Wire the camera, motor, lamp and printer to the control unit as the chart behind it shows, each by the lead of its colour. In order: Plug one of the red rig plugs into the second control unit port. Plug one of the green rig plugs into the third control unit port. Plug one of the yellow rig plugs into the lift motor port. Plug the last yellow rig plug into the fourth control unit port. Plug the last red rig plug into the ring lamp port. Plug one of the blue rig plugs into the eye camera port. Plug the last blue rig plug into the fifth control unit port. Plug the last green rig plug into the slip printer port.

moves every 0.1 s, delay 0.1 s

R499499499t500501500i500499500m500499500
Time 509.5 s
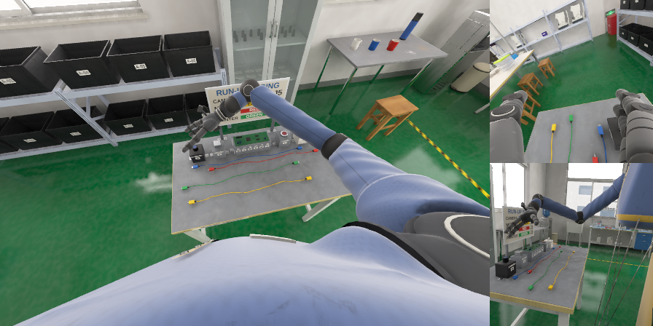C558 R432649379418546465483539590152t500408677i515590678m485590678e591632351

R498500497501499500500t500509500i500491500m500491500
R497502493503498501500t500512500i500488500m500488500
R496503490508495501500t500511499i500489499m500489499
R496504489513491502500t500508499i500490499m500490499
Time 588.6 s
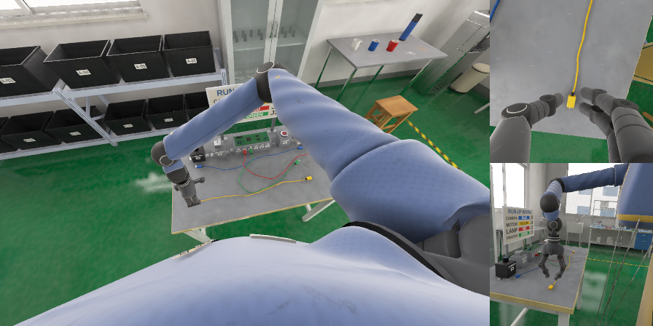C558 R432705329500600500529500404026t500475677i515523678m485524678e520578376

R494510497
R497505499
R499501499
R500500499
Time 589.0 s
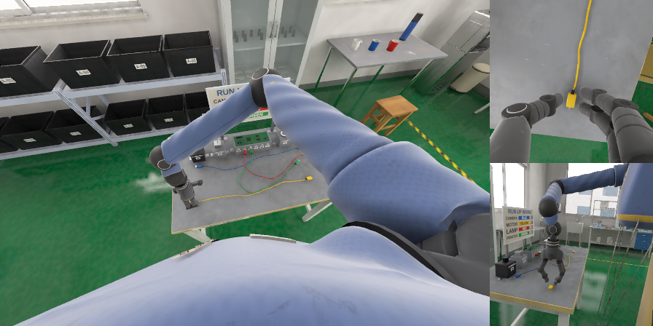C558 R430709328500600500529500404026t500475677i515523678m485524678e516581374

hold
hold
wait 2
R498502498500499500500
R497505498500497500500
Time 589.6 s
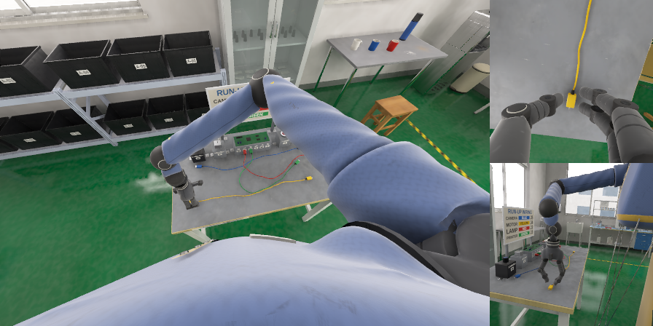C558 R430710328500600500529500404026t500475677i515523678m485524678e516582374

R496508498500496500500e495502498
R495510498500495500500
R495509498
R496507498
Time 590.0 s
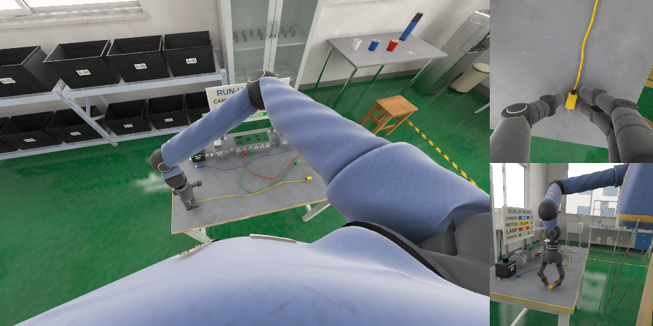C558 R428714327500600500535500406026t500475677i515523678m485524678e514583373

R497505498
R498503498
hold
Rt500503500i500496500m500496500
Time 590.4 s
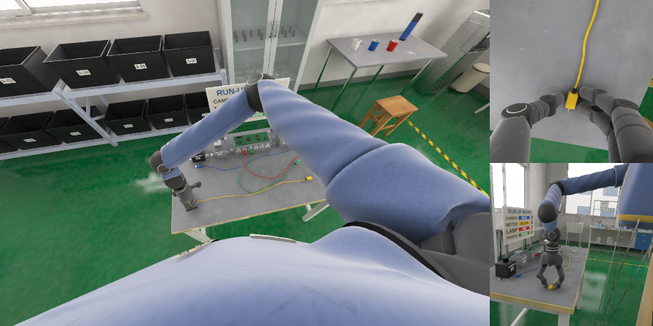C558 R427715327500600500535500406026t500475676i515523678m485524678e512584372

Rt500504500i500495500
Rm500496500
Rt500504500i500495500m500496500
Rt500504500i500495500m500496500
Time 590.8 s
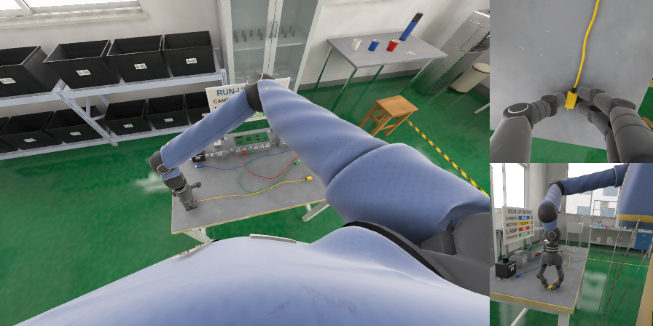C558 R427715327500600501535501406019t500478676i515519678m485520678e512584372

Rt500504500i500495500m500496500
Rt500499500i500501500m500496500
Rt500499500i500501500m500496500
Rm500495500
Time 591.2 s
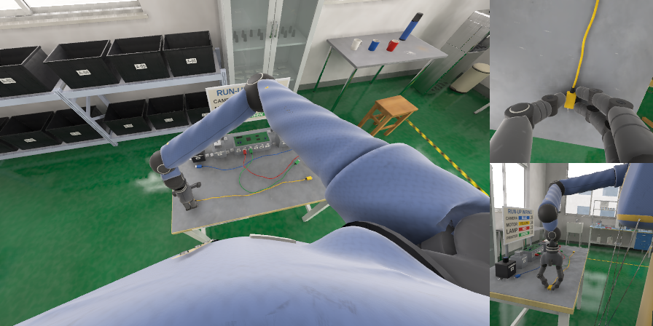C558 R427715327500600501535501406015t500478677i515517678m485515678e512584372

Rt500503499i500497499m500499499
Rt500508497i500494498m500497498
Rt500513496i500490497m500494497
Rm500493497
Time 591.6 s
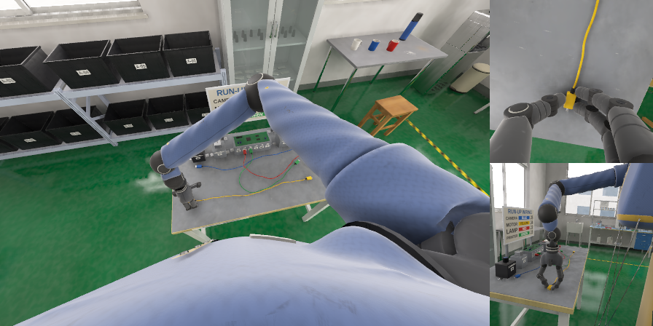C558 R427715327500600501535501406014t500479676i515516678m485514678e512584372

hold
hold
R500497499t500509497
R501492499t500508497i500494498m500494498
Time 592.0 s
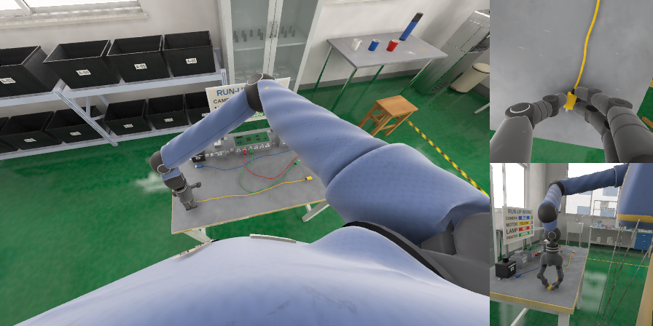C558 R427715327500600500535500406011t500481676i515515678m485514677e512584372

R501483500500501501500t500506498i500495498m500495499
R501475501501503502500t500504499i500496499m500497499
R506471506504508506500
R511472512506514510500
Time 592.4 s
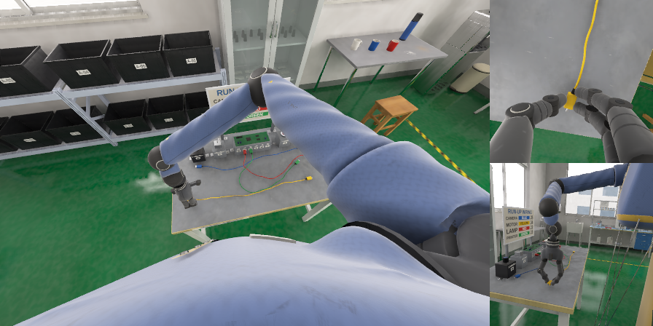C558 R427707328497600502532503405012t500481676i515515678m485514678e515580374

R517480519506519513500
R521490524507521515500t500506498
R523497526507522515500i500495498m500495499e558509507
R524500527506523515500e558512503
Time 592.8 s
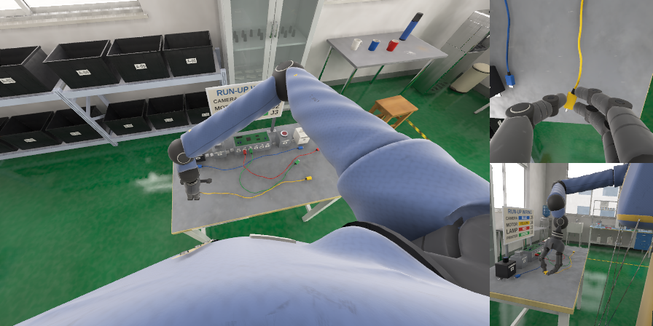C558 R435700338479597516501516401012t500481676i515515678m485514678e534578379

R524501530503525512500t500506498
R525500533499526509500m500495498
R525499535496526506500
R525500534493526503500
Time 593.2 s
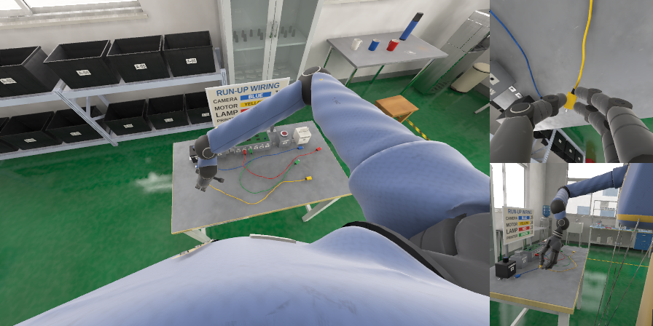C558 R446700352473592527461515409012t500481676i515515678m485514678e557583379

R523500533490525499500m500496498e521494500
R521499531487523495500t500505499i500496499m500497499e509491501
R518498529486522493500t500505498m500496498e503493501
R518499528486521492500t500506498i500495498
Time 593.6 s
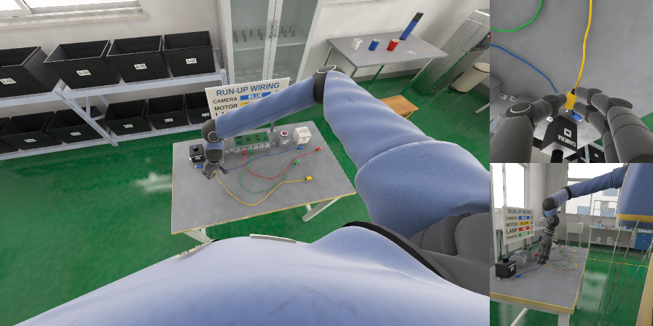C558 R456700367484597519430503429012t500480676i515515678m485514678e567582379

R515501527487518492500t500507498m500495498
R512504526488515492500e488490503
R505509524492511494500t500505498m500496499e481484505
R498512523496507496500i500496499e482492503
